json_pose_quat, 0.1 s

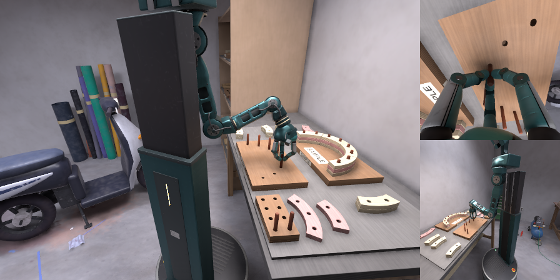R 215 -339 95, 0 0 -100, 23 97 0, 6, tips 0 -11 151, 10 6 151, -10 6 151. Base. Camera -622 -445 573, 79 44 -43, 47 -88 -5
{"arm": {"position": [0.215, -0.339, 0.095], "rotation": [0.000, 0.117, 0.993, 0.001], "gripper": 0.006, "thumb": [0.000, -0.011, 0.151], "index": [0.010, 0.006, 0.151], "middle": [-0.010, 0.006, 0.151]}, "base": [0.000, 0.000, 0.000]}

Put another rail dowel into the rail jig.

{"arm": {"position": [0.216, -0.338, 0.093], "rotation": [0.001, 0.118, 0.993, -0.001], "gripper": 0.000, "thumb": [0.000, -0.009, 0.150], "index": [0.008, 0.004, 0.150], "middle": [-0.007, 0.004, 0.150]}}
